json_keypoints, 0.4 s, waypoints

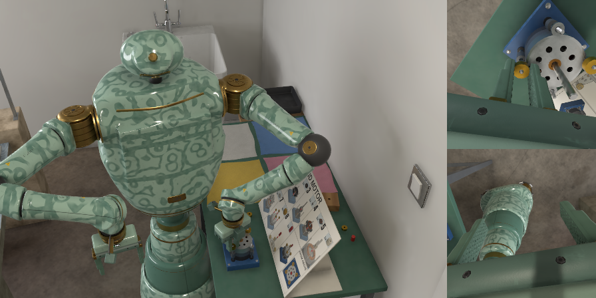R 354 -208 275, 0 1 -100, 1 -100 -1, 98. L 265 144 103, -2 0 -100, -31 95 0, 19. Base. Camera 1215 -180 1335, -74 23 -63, 32 95 -2
{"right": {"points": [354.5, -209.4, 394.6, 353.4, -149.7, 275.1, 354.8, -267.2, 274.1]}, "left": {"points": [267.5, 144.6, 223.4, 258.8, 163.0, 103.5, 270.8, 125.6, 103.3]}, "base": [0.0, 0.0, 0.000]}

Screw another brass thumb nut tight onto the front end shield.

{"right": {"points": [354.5, -209.2, 394.7, 353.4, -149.4, 275.1, 354.8, -267.0, 274.2]}, "left": {"points": [266.5, 143.2, 224.1, 270.2, 161.3, 104.1, 258.1, 127.2, 104.1]}, "base": [-0.1, 0.0, 0.000]}
